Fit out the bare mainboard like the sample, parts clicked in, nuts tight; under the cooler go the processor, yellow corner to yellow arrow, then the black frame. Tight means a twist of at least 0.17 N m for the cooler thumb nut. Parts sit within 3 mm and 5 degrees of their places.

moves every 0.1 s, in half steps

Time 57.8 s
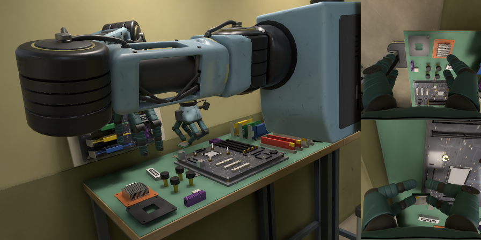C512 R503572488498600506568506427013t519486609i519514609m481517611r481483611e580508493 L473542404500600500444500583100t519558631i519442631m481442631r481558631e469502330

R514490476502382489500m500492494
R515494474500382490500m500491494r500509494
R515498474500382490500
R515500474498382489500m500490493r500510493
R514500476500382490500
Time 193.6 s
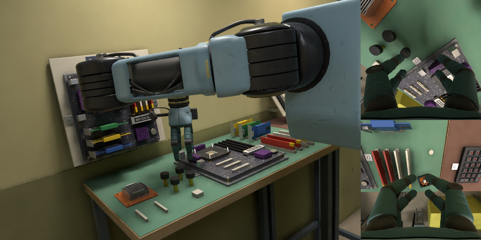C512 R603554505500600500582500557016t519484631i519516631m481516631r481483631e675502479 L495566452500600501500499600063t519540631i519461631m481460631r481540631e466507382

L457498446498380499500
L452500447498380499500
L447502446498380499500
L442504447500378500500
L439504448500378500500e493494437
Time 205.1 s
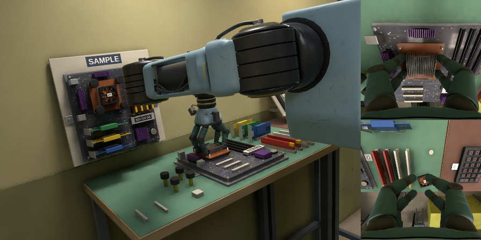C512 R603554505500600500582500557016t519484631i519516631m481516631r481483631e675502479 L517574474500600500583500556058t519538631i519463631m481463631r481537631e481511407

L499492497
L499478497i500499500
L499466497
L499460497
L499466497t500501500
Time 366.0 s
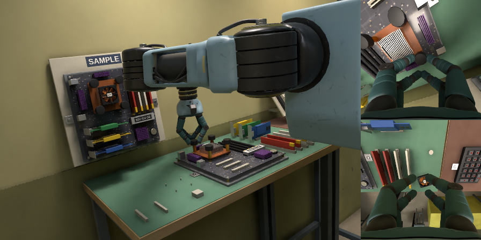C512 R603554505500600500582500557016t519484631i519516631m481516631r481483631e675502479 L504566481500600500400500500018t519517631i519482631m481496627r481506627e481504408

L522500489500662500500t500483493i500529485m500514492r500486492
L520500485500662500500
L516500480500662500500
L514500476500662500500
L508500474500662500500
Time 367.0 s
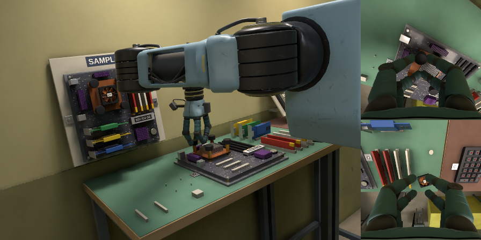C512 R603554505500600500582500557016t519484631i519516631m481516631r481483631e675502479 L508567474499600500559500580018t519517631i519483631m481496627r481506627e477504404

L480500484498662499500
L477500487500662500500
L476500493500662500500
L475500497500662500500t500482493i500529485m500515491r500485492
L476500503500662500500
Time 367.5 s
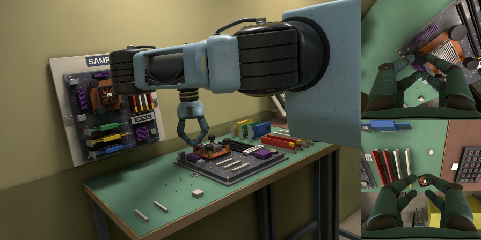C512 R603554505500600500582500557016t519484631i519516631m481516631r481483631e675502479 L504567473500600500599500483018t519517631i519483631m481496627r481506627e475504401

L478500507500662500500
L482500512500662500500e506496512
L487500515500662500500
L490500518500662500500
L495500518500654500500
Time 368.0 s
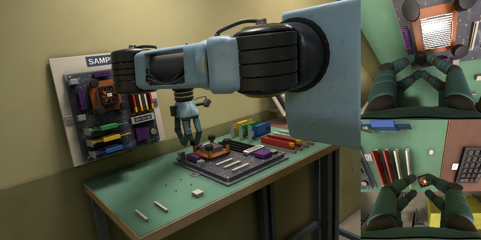C512 R603554505500600500582500557016t519484631i519516631m481516631r481483631e675502479 L500567476500600500530500405018t519517631i519483631m481496627r481506627e476504403

L498500513500614500500
hold
hold
L499500497502508501500
hold
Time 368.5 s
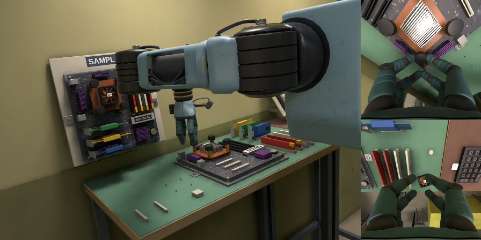C512 R603554505500600500582500557016t519484631i519516631m481516631r481483631e675502479 L500567478500600500481500402018t519517631i519483631m481496627r481506627e478504404

hold
hold
L499500497500498500500t500491497i500515494m500507496r500493496
L499500494500488500500t500499500i500499500m500499500r500499500
L500500490500448500500t500502500i500498500m500498500r500502500
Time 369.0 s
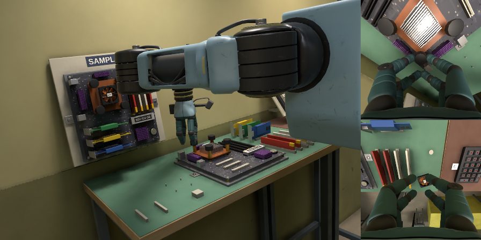C512 R603554505500600500582500557016t519484631i519516631m481516631r481483631e675502479 L500567477500600500484500401021t519517631i519481631m481494628r481507628e478504404

L500500483500404500500t500504500i500496500m500496500r500504500
L503500478500366500500t500507500i500495500m500490501r500510501
L507500476500346500500t500507500m500487502r500511502
L513498477500338500500t500502500i500499500m500488503r500511503
L516498480500336500500m500492502e495496494
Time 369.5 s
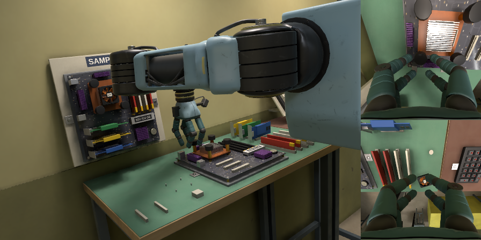C512 R603554505500600500582500557016t519484631i519516631m481516631r481483631e675502479 L501567474500600500568500427032t519524631i519476631m481481630r481519630e476504402

L520498485500334500500m500495501r500505501e496494495
L522498489500334500500m500497501r500503501e502494501
L523500494500334500500e505498506
L524500500500336500500e508500510
L524500504502336501500e511498515
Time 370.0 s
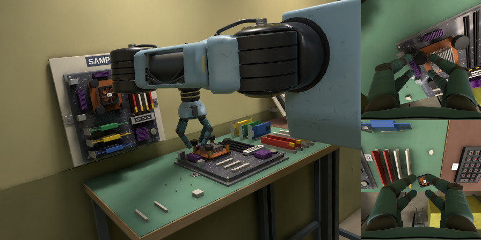C512 R603554505500600500582500557016t519484631i519516631m481516631r481483631e675502479 L506567473500600500595500530030t519523631i519477631m481477631r481523631e476504402

L520498509502336501500
L517498514502334501500
L513498516500334500500
L508498520501334498500
L502500521501336498500
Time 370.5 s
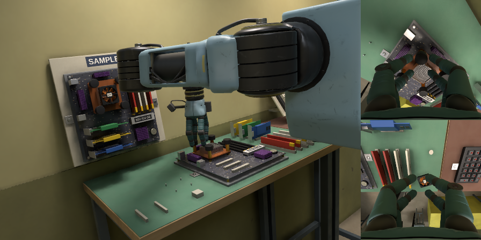C512 R603554505500600500582500557016t519484631i519516631m481516631r481483631e675502479 L509567476500600500514500599030t519523631i519477631m481477631r481523631e479503406

L497500522500336500500
L492500522500336500500
L487498518500334500500
L483498515502334501500
L479498510502334501500
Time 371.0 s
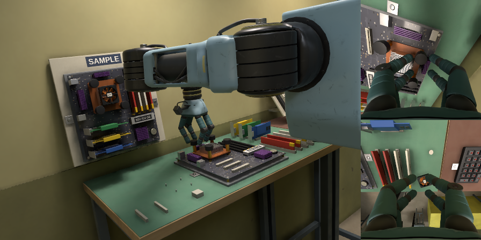C512 R603554505500600500582500557016t519484631i519516631m481516631r481483631e675502479 L507567481500600500417500555030t519523631i519477631m481477631r481523631e481504408

L477500506500336500500e502494504
L476500500500336500500
L475498495500336500500
L476498489500336500500
L479498485500344500500
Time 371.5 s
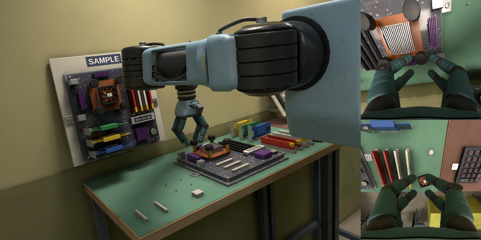C512 R603554505500600500582500557016t519484631i519516631m481516631r481483631e675501479 L502567481500600500414500449030t519523631i519477631m481477631r481523631e481503408

L485500487500384500500
hold
L496500495500472500500
L498498496
hold
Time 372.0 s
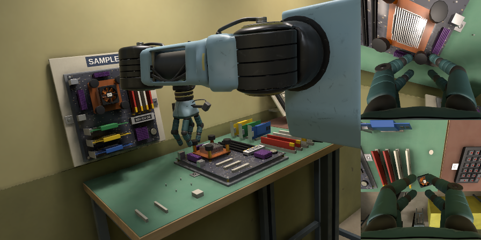C512 R603554505500600500582500557016t519484631i519516631m481516631r481483631e675501479 L501567480500600499441500420030t519523631i519477631m481477631r481523631e479503406

hold
hold
L499500497502504501500t499496500i500506500m500505500r500495500
hold
L501500498500504500500t500496500i500506500m500505500r500495500
L501498498500510500500t500496500i500501499m500505500r500495500
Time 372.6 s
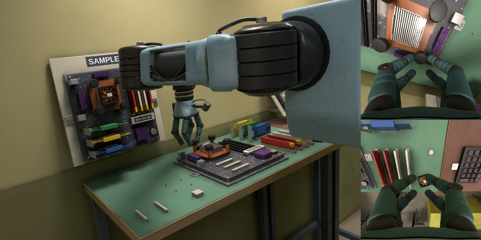C512 R603554505500600500582500557016t519484631i519516631m481516631r481483631e675501479 L501567480500600500439500421023t519519631i519481632m481482631r481518631e479503406

L506498502500550500500t500496500r500496500
L511498505500596500500t500494497i500513495m500510496r500490496
L519498508500634500500t500480491i500534483m500529484r500471484
L524500507500652500500t500470482i500548466m500541468r500459468
L525498503500660500500t500470482i500547465m500534472r500466472
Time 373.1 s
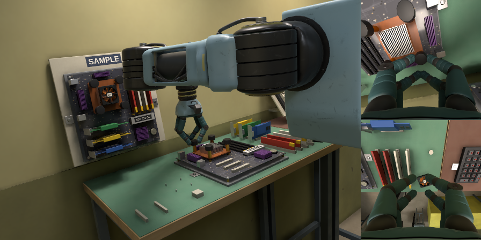C512 R603554505500600500582500557016t519484631i519516631m481516631r481483631e675501479 L503567481500600500402500479018t519517630i519483631m481495626r481505626e481503408

L525498495500664500500t500470483i500545467m500531476r500469476
L526498491500666500500t500471484i500544469m500529478r500470478
L525498485500666500500r500471478
L521498480500664500500t500472484i500543470
L516498477500664500500t500472485i500543471m500528479r500472479
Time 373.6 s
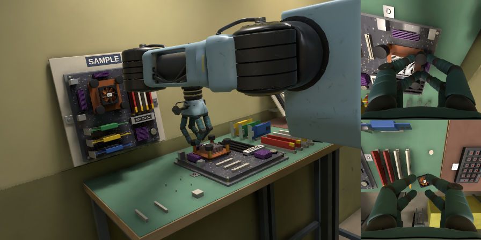C512 R603554505500600500582500557016t519484631i519516631m481516631r481483631e675501479 L508567480500600500439500579017t519517630i519483631m481495626r481505626e481504408

L511498474500664500500i500542472m500527480
L506498470500666500500
L499498470500666500500t499473486r500473480
L494498469500664500500
L489498473500664500500
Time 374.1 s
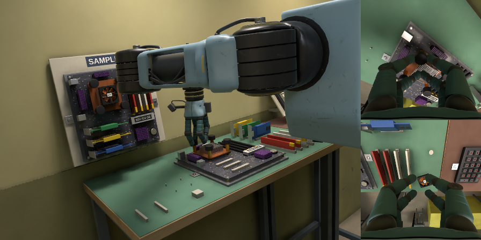C512 R603554505500600500582500557016t519484631i519516631m481516631r481483631e675501479 L508567475500600500545500589018t519517630i519483631m481495626r481505626e478504405

L485498475500664500500i500541473m500527481
L480498479500664500500e487496486
L477498484500664500500e489496485
L475498490500666500500t500474486r500473481e494496491
L475498495500666500500
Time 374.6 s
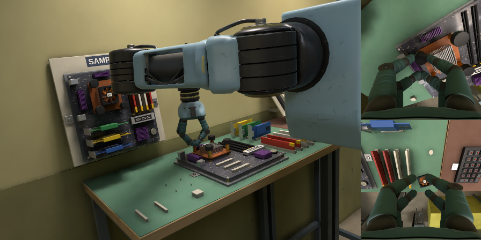C512 R603554505500600500582500557016t519484631i519516631m481516631r481483631e675502479 L504567473500600500600500498018t519517630i519483631m481495627r481505627e476504402

L474498502500666500500m500526481r500474481
L477500506500664500500i501541473
L479498512500664500500
L483500515500664500500
L487498518500666500500
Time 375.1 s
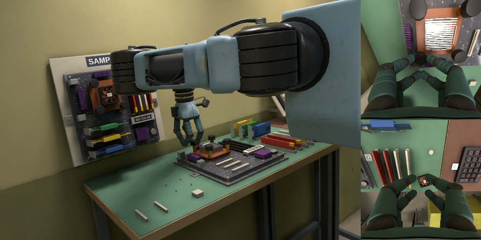C512 R603554505500600500582500557016t519484631i519516631m481516631r481483631e675502479 L500567475500600500542500409018t519517630i519483631m481495627r481505627e476504402

L492500519500658500500
L495498514500616500500
hold
hold
hold
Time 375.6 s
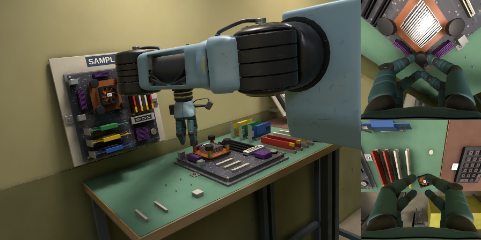C512 R603554505500600500582500557016t519484631i519516631m481516631r481483631e675502479 L500567478500600500481500402018t519516630i519483631m481495627r481505627e478505404

hold
hold
L498498496500498500500t500486495i501523490m500515492r500485492
L496498495500488500500t500499500i500499500m500499500r500499500
L498498489500448500500t500502500i500498500m500498500r500502500
L498500482500402500500t500504500i500496500m500496500r500504500
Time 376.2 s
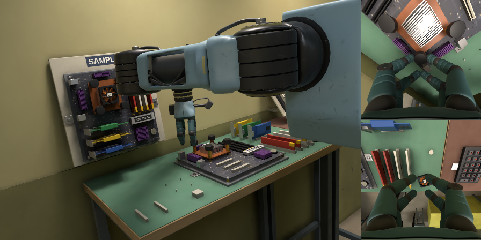C512 R603554505500600500582500557016t519484631i519516631m481516631r481483631e675502479 L500567477500600500494500400023t519518630i519480631m481493627r481507627e477505404

L504500476500364500500t500504500m500497500r500504500e489494488
L508500474500346500500t500503500r500503500
L514498476500338500500t500501500m500492502r500508502
L518498478500336500500i500499500m500490503r500510503
L521498483500336500500t500501501m500490503r500510503
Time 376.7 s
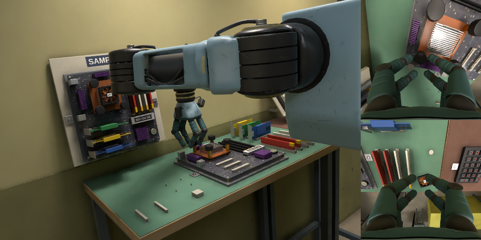C512 R603554505500600500582500557016t519484631i519516631m481516631r481483631e675502479 L502567473500600500583500445028t519522630i519478631m481484629r481516629e475504401

L524500487500336500500m500492502r500508502
L526500494500334500500
L524500500500334500500m500497501
L524500507500334500500
L522500510500334500500e512496518
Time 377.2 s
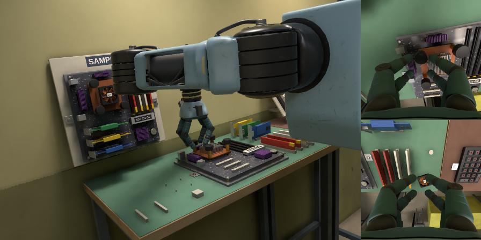C512 R603554505500600500582500557016t519484631i519516631m481516631r481483631e675502479 L507567473500600500586500551030t519523631i519477631m481478631r481522631e476504402

L519500515500334500500m500499500r500501500e517496521
L514498519502336501500e517494521
L510498521502336501500e518498522
L503498524502336501500e518500520
L497498522500334500500e516502519
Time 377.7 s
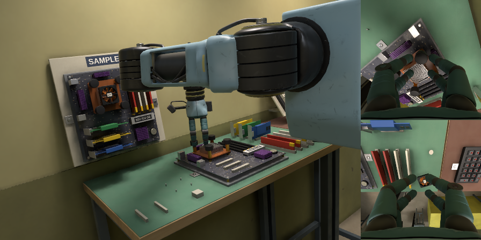C512 R603554505500600500582500557016t519484631i519516631m481516631r481483631e675502479 L509567477500600500491500600030t519523631i519477631m481477631r481523631e479503406

L491498520500334500500e515502517
L485498519500334500500e513500514
L481498516502336501500
L478500511502336501500
L477500506502336501500
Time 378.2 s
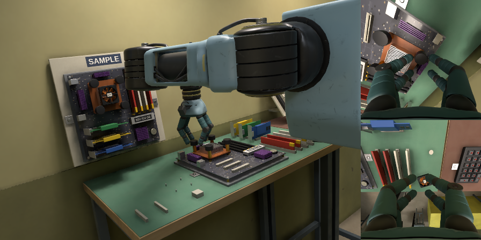C512 R603554505500600500582500557016t519484631i519516631m481516631r481483631e675502479 L506567481500600500406500535030t519523631i519477631m481477631r481523631e482503409

L474500499500334500500
L475498495501334498500
L476498489501336498500
L479498485502344501500
L483498486500386500500
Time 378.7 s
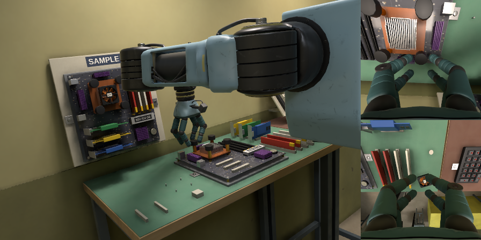C512 R603554505500600500582500557016t519484631i519516631m481516631r481483631e675502479 L501567480500600500426500432030t519523631i519477631m481477631r481523631e480504407

L491500489500434500500
hold
L499500497
hold
hold
L499498497500502500500t500495500i500505500m500505500r500496500
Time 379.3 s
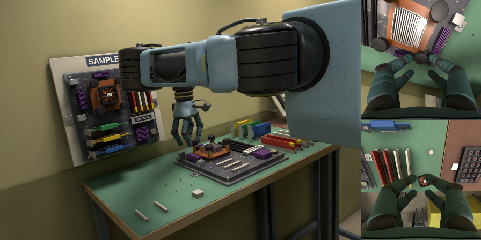C512 R603554505500600500582500557016t519484631i519516631m481516631r481483631e675502479 L501567480500600500441500419030t519523631i519477631m481477631r481523631e479503406

L499498497500504500500
Lt500495500i500505500m500505500r500496500
L501498498500510500500t499495500i500501500m500505500r500496500
L506500502500548500500t499500499m500504500r500496500
L513500506500594500500t500498499i500502499m500501500r500498500
